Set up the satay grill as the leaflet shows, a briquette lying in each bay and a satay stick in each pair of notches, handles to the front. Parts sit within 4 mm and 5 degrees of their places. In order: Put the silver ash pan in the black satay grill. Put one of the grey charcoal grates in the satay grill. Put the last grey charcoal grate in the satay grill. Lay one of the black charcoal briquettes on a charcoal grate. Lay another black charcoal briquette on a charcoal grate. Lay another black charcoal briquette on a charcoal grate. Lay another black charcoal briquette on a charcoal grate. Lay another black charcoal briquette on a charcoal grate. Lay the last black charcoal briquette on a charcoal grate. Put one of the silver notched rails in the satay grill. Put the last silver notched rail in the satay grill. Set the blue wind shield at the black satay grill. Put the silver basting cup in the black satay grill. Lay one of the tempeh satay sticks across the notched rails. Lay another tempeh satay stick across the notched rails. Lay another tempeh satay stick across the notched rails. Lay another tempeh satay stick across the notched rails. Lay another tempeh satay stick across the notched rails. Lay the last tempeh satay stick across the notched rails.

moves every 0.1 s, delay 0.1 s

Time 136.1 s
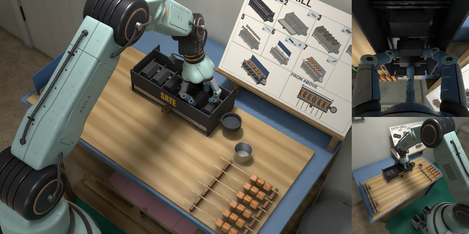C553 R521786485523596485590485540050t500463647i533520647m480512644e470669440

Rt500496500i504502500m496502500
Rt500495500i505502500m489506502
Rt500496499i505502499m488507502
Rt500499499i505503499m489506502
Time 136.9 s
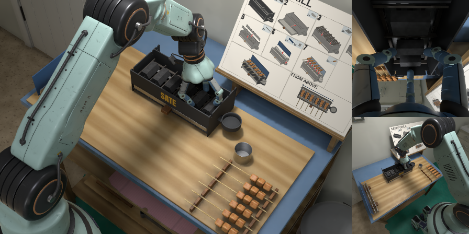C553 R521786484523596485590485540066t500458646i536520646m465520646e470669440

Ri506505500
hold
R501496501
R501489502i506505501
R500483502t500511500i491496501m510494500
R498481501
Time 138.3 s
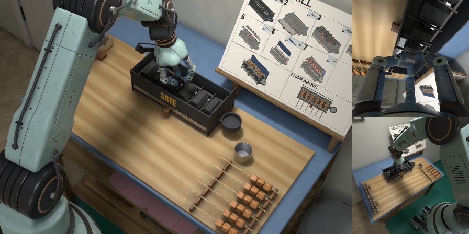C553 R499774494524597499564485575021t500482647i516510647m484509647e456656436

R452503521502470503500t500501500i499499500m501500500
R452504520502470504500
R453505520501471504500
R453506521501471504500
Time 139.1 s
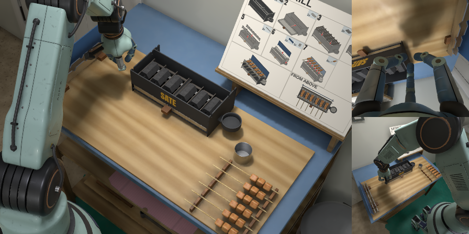C553 R456779513506598517481484597018t500483646i515509647m486508647e443656442

R454512521499471504500
R455513520499471504500
R457515519499473504500
R463517517499477503500
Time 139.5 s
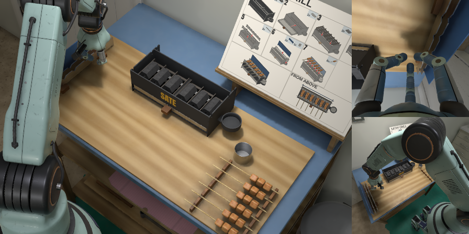C553 R435784523494599515441484579018t500483646i515509647m486508647e436664449

R472517513499483502500
R483516508500489501500
R491512504500494501500
R497505502
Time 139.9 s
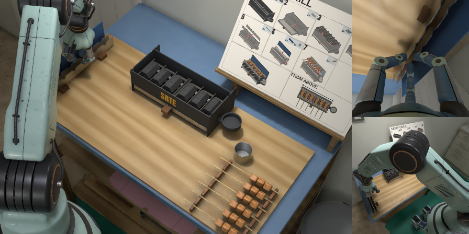C553 R423791528488599510423484561018t500483646i515509647m486508647e432673456

hold
hold
hold
hold
R500505501501499500500
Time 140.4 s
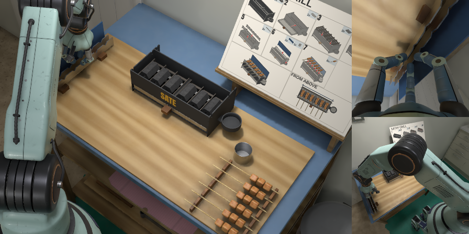C553 R422793529487599510422483560018t500483646i515509647m486508647e431674457

R499509502
R500511501
R500511501t500505500i496498500m504498500
R501511500
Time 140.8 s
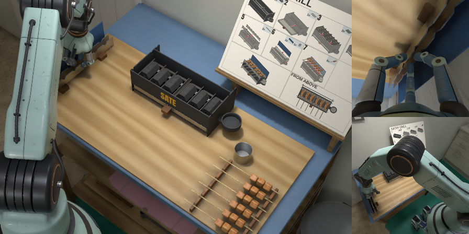C553 R422796529487599511421483559018t500483646i515509647m486508647e431676458

R501510499t500505500i496498500m504498500
R501506499t500505500i495497500m504497500
Rt500505500m504497500
R500500500t500499500i495497500m505497500
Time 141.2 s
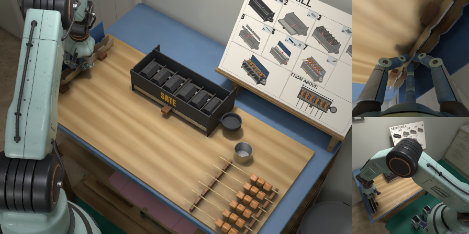C553 R422800529487599511421483559007t500490647i510506647m490506647e432679459

Rt500499499i499499499m505496499
Rt500503499i498498499m502498499
Rt500515493i486491490m514491490
Rt500525485i474484478m525484478
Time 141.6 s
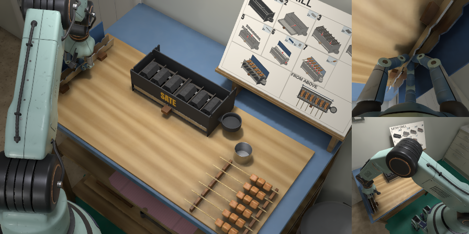C553 R422800529487599511421483559004t500489647i508505647m493505647e432679459

Rt500531478i466480467m533479466
Ri468480469m532480468
hold
hold
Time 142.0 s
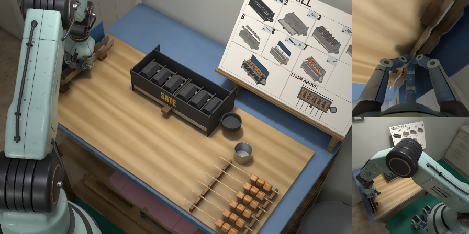C553 R422800529487599511421483559000t500492646i505504645m495504645e432679459

hold
hold
R500498501
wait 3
R500492500
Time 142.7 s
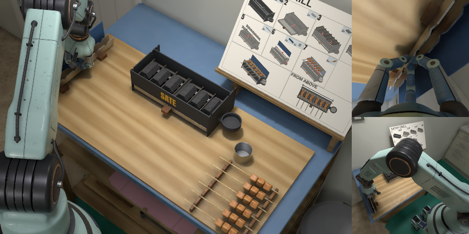C553 R422800529487599511421483559000t500492646i505504645m495504645e432679459

R500484500
R501476499500501501500
R505471498500503500500
R515465496499507499500
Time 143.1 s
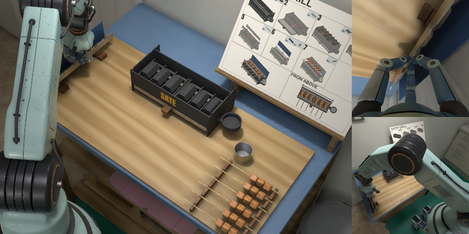C553 R422792529486598511422482560000t500492646i505505645m495504645e432675457

R523462495499512499500
R530466493499515499500
R534474491498517499500
R535480492498518499500
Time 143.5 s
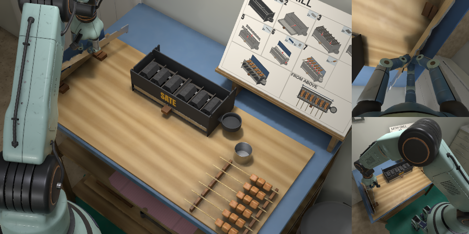C553 R433777526490599512435484574000t500492646i505505645m495505645e435664450

R534484492498518499500
R534488492498518499500
R535489492498518499500
R535491492498518499500
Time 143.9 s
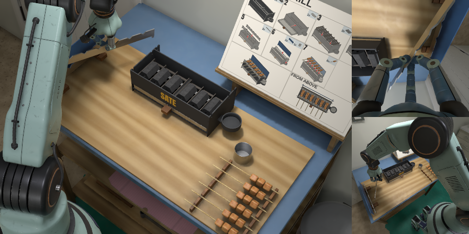C553 R449771523495599512458487590000t500492646i505505645m495504645e441660445

R534493492498518499500
R535494492498518499500
R535495492498518499500
R535496492498518500500
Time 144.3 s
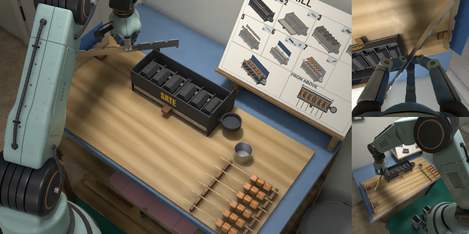C553 R465768519498600510484490598000t500492646i505505645m495505645e447658442

R535497492498518500500
R535498492497518500500
R534499492498518500500
R535500492498518500500
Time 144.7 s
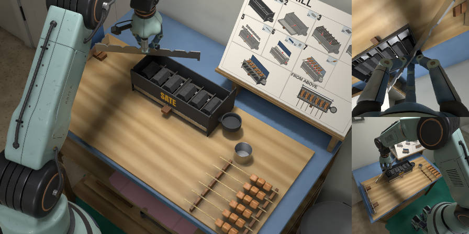C553 R482767515500600506515494599000t500492646i505505645m495505645e454660441

R534502492498517500500
R535503493498518500500
R535503492498518500500
R535506492498518500500
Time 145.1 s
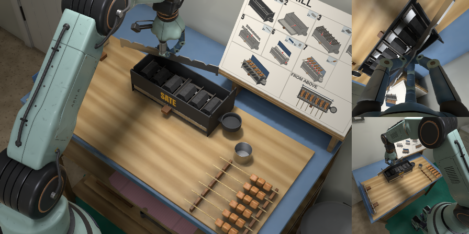C553 R496768511501600503539497592000t500492646i505505645m495505645e460663441

R533508492498517500500
R525510494499513501500
R516510496500508500500
R507506498500504500500
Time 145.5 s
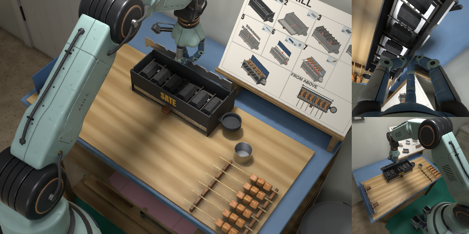C553 R508772508500600501558499581000t500492646i505505645m495505645e467669442

R502502499
hold
R500499500500500499500
hold
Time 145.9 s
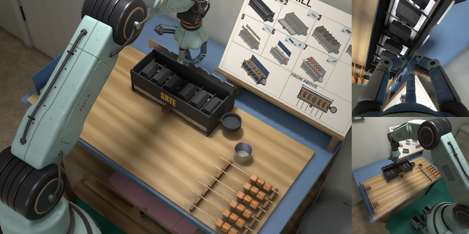C553 R510773508500600501560499580000t500492646i505505645m495505645e468671442

hold
R500499500
hold
R500502500
R500504500
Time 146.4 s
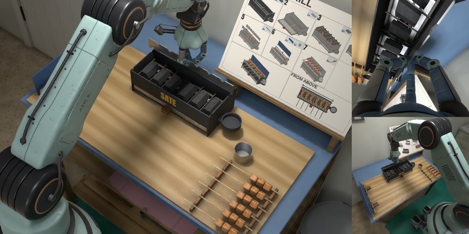C553 R510773508501600501560499580000t500492646i505505645m495505645e468671442

R500505500
R500505500499499500500
R500505500
R500505500
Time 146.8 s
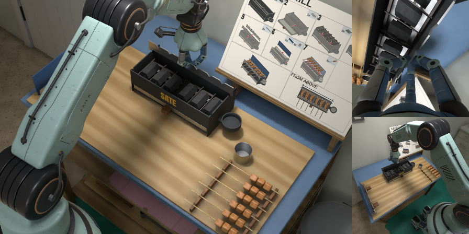C553 R510776508501600500559500580000t500492646i505505645m495505645e468672443

R500505500
R500505500
R500504500
R500504500
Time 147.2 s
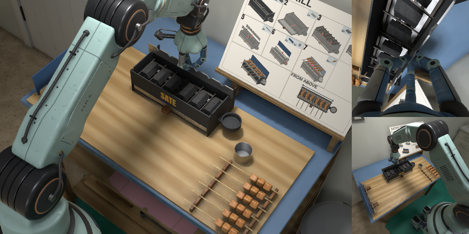C553 R510778508501600500559500581000t500492646i505505645m495505645e469673444

R500505500
R500505500
R500505500
R500504500
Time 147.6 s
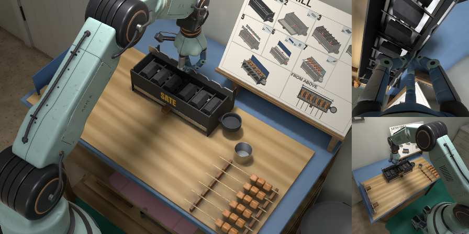C553 R510781508501600500559500580000t500492646i505505645m495504645e469675444

R500502500
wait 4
R500501500t500518489i479487484m521487483
Rt500503499i496497498m504497498
Rt500498500i501501500m499501500
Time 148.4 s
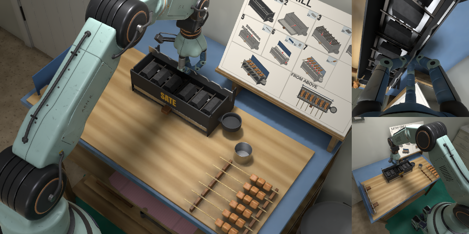C553 R510781508501600500559500580000t500492646i505505645m495504645e469675445

Rt500497500i503502500m497502500
Rt500494499i505503500m493504500
Rt500494499i506503500
Ri507503501m493503501
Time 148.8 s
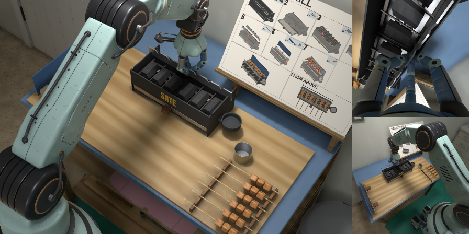C553 R510781508501600500559500581005t500487647i508506645m493506645e469675445

Rt500498500i507502502m493502502
Ri507502502m493502502
Ri506502502m494502502
Ri505502502m495502502
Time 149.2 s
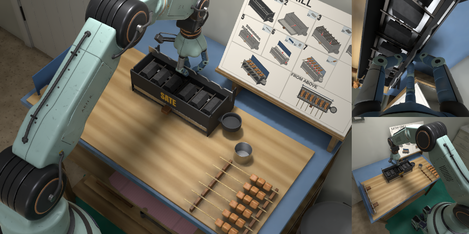C553 R510781508501600500559500581016t500483646i513508645m487508645e469675445

R500502500i505502502m495501502
Rm496501502
R500499500
R500493500i504501502
R499486501i501501501
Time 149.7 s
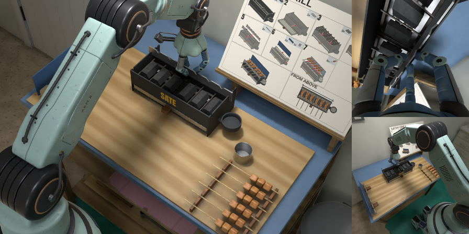C553 R510780508501600500559500581023t500483646i518510647m482509647e469674444

R494480502501497500500i497499500m502500500
R486480503501493500500i496499499m503499499
R475485505502488499500
R468491508503485499500m502499499
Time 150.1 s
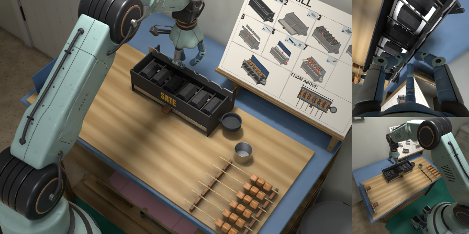C553 R505773509501600501553498585020t500483646i516509647m484509647e467670443

R466495508503483499500
R464498508503482499500
R465501508503483499500
R465503509503483499500
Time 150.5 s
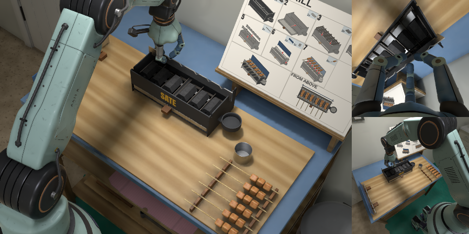C553 R490771513502600507529493595019t500483646i515509647m485508647e459663442

R465504508503483500500
R464505508504483500500
R465506508504483500500
R464507509503482501500
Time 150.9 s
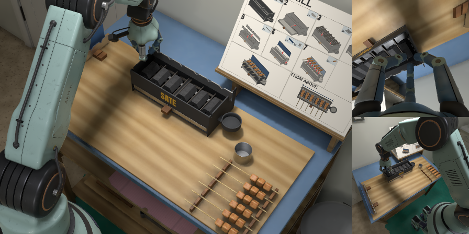C553 R474773517501599512503488599019t500483646i515509647m485508647e452660442

R465507509503483501500
R465508508504483501500
R465509508504483501500
R465510508503483501500
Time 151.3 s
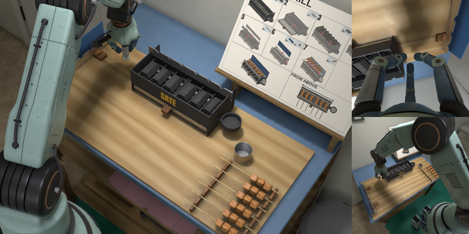C553 R458776521496598517477483596019t500483646i515509647m485508647e446660444

R465510509503482502500
R466510509504483502500
R464512508504482502500
R465513508503482502500
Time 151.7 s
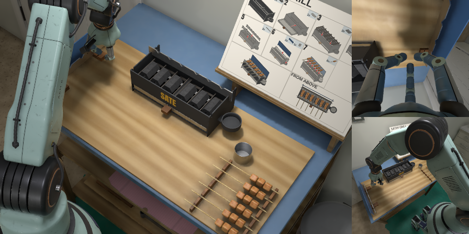C553 R442781525490597520453478585019t500483646i515509647m485508647e442662447

R465513509503483503500
R466514509503483503500
R466516508502483503500
R469517508502485503500
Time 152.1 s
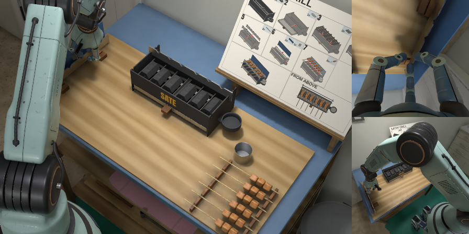C553 R427787529481596520433473569019t500483646i515509647m485508647e437667452

R478516506502489502500
R487513503501493501500
R495506501
hold
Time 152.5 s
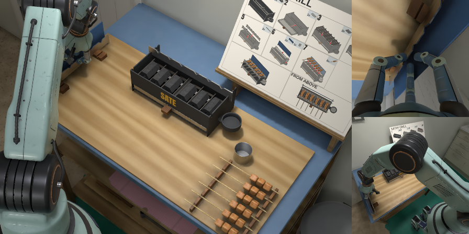C553 R418793531476595518424470558019t500483646i515509647m485508647e433674456

hold
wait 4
R500501500
hold
hold
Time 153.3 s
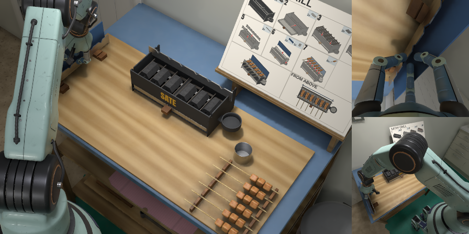C553 R418793531476595518424470558019t500483646i515509647m485508647e433674457

hold
R500504502501499500500
R499508503
R499511503
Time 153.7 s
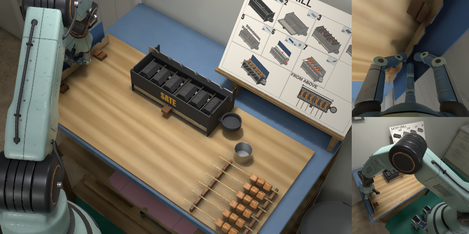C553 R418795532476595519424469557019t500483646i515509647m485508647e433675457

R500511501t500504500i496497500m505498500
R501511500
R501509500t500504500i495497500m505498500
R501506499t500504501i495497500m505497500
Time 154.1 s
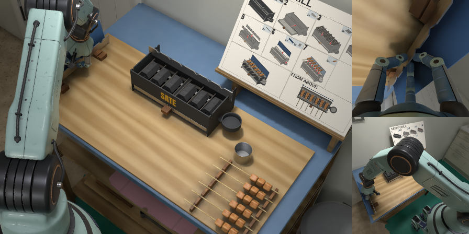C553 R418799532476595519424469557012t500486646i512507647m488507647e433678459

Rt500504501i495497500m504497500
R500500500t500505500i495497500m505497500
Rt500501499i494496499m505496499
Rt500508496i491494494m509494494
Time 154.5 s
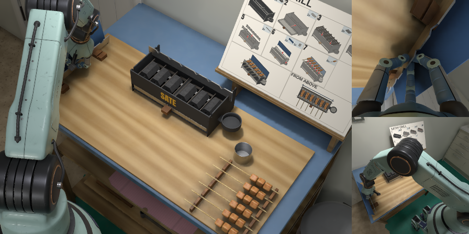C553 R418800532476595519424469557004t500489648i508505648m492505648e434679459

Rt500519489i478487483m521487483
Rt500528481i468481469m531481470
Rt500530479i467480466m533480467
hold
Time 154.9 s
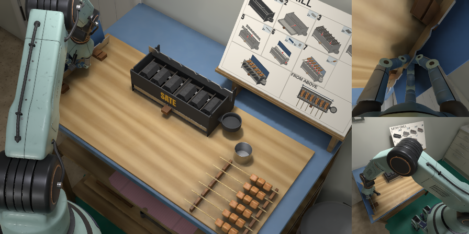C553 R418801532476595519424469557000t500491646i505504646m495504646e433679459

Ri468480467
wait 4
R500498500
hold
hold
hold
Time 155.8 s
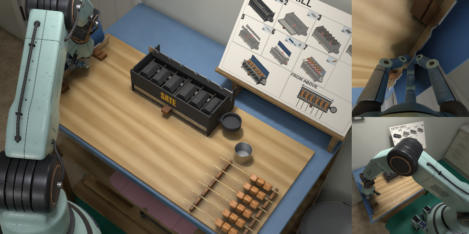C553 R418800532476595519424469557000t500491646i505504646m495504646e433679459

R499492500
R500483500
R501474499500501501500
R503468498500502500500
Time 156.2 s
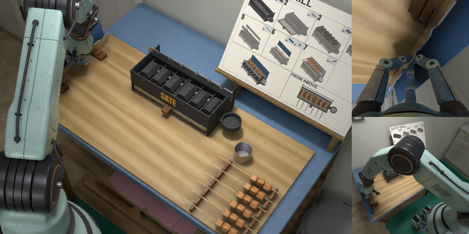C553 R418795532476595519424469557000t500491646i505504646m495504646e433677458

R510460495499505499500
R516454491499509499500
R523458487498514498500
R528466484497517498500
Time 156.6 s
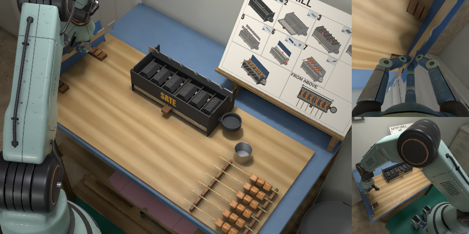C553 R423778529479595521430470565000t500491646i505504646m495504646e435665450

R531474484497518498500
R532480484497518498500
R531485483496518498500
R531488483496519498500
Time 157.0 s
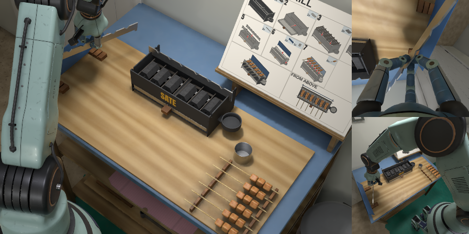C553 R437767522487597521450475583000t500491646i505504646m495504646e438654441

R531491483496519498500
R531493484496518498500
R531496483496518499500
R532497484496518499500
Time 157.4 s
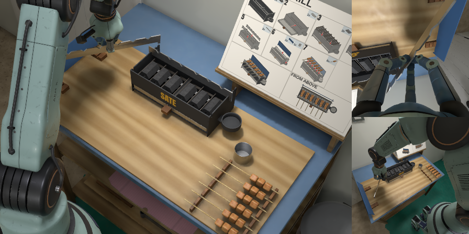C553 R451763514495598518475481595000t500491646i505504646m495504646e441650435

R532498483496519499500
R532499483496519499500
R531501484496518500500
R532502484496518500500
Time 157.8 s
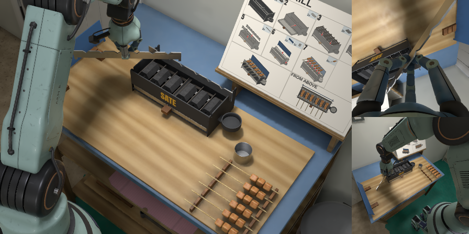C553 R466763506500599513503487599000t500491646i505504646m495504646e446649432

R532503483496518500500
R532504483496518500500
R532506484496519501500
R532508484497519501500
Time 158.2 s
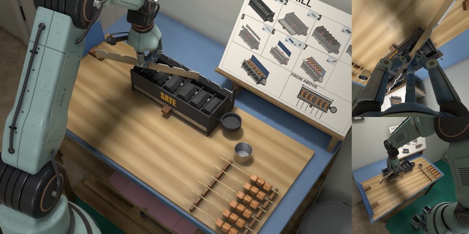C553 R480765499502600507531493595000t500491646i505504646m495504646e451649431

R531510484497518501500
R530512484497517501500
R523514488497513501500
R515512492498509500500
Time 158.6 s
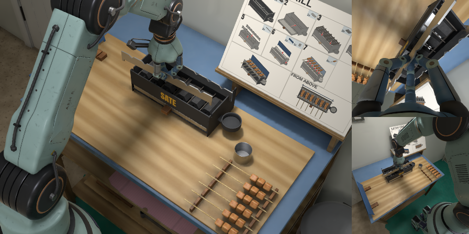C553 R493770492501600502555498583000t500491646i505504646m495504646e458653431

R508508496499505500500
hold
hold
hold
